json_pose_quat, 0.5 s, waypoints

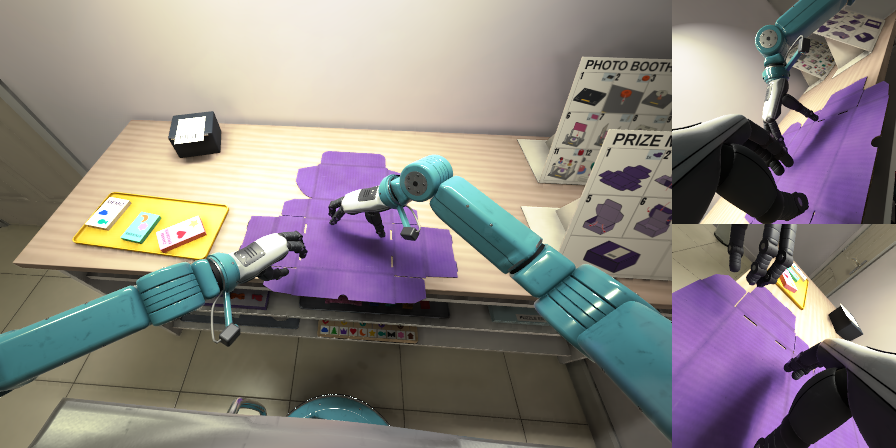R 528 -14 35, 9 0 -100, 25 97 2, 96, tips 15 -12 123, 21 106 124, 4 106 125. L 406 115 68, 33 -28 -90, -69 58 -43, 33, tips 15 -23 125, 21 -71 126, 4 -71 126. Base. Head 5 54. Camera 152 6 563, 58 5 -81, 8 -100 0
{"right": {"position": [0.528, -0.014, 0.035], "rotation": [0.044, 0.126, 0.991, 0.006], "gripper": 0.096, "thumb": [0.015, -0.012, 0.123], "index": [0.021, 0.106, 0.124], "middle": [0.004, 0.106, 0.125]}, "left": {"position": [0.406, 0.115, 0.068], "rotation": [0.093, -0.412, 0.884, -0.200], "gripper": 0.033, "thumb": [0.015, -0.023, 0.125], "index": [0.021, -0.071, 0.126], "middle": [0.004, -0.071, 0.126]}, "base": [0.000, 0.000, 0.000], "head": [0.079, 0.948]}

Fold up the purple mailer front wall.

{"right": {"position": [0.528, -0.013, 0.000], "thumb": [0.016, -0.013, 0.123]}, "left": {"position": [0.356, 0.076, 0.069], "rotation": [0.125, -0.402, 0.867, -0.265], "gripper": 0.034}, "head": [0.078, 0.949]}
